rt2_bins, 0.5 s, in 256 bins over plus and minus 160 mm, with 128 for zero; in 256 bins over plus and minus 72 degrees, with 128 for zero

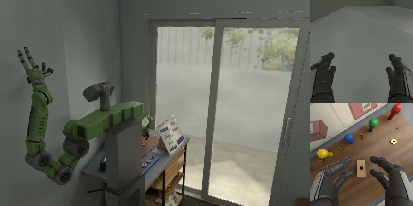R 297 -796 74, 35 -17 -92, -44 -90 0, 41, tips 18 -28 147, 18 28 147, -18 29 146, -18 -28 147. L 262 283 953, 66 -31 68, 26 -76 -60, 126, tips 18 74 147, 18 -74 147, -18 -74 147, -18 74 147. Base. Camera -952 1047 1099, 50 -82 -28, -85 -52 2

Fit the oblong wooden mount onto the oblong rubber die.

0 128 128 126 128 128 128 172 128 128 128 128 128 128 128 128 128 128 128 128 128 128 127 128 128 128 0 128 128 128 128 128 128 128 128 128 128 128 128 128 128 128
